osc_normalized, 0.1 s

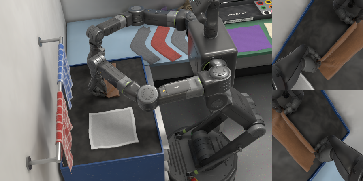R 542 -178 983, -47 -12 -87, 84 22 -49, 0, tips 16 44 123, 23 55 125, 5 54 124, -10 43 56, -22 42 51. L 546 20 982, -47 13 -87, -84 23 49, 0, tips 16 -43 122, 24 -55 125, 6 -53 124, -10 -43 56, -22 -41 51. Base. Camera 474 1300 2286, -5 -70 -72, -99 13 -6

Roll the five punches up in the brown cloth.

[0.013, -0.003, -0.002, 0.009, -0.021, -0.001, 1.00, 0.000, 0.000, 0.000, 0.000, 0.000, 0.000, 0.000, 0.000, 0.000, 0.000, 0.000, 0.000, 0.000, 0.000, 0.000, 0.015, -0.001, 0.000, -0.005, -0.028, 0.003, 1.00, 0.000, 0.000, 0.000, 0.000, 0.000, 0.000, 0.000, 0.000, 0.000, 0.000, 0.000, 0.000, 0.000, 0.000, 0.000, 0.000, 0.000, 0.000]
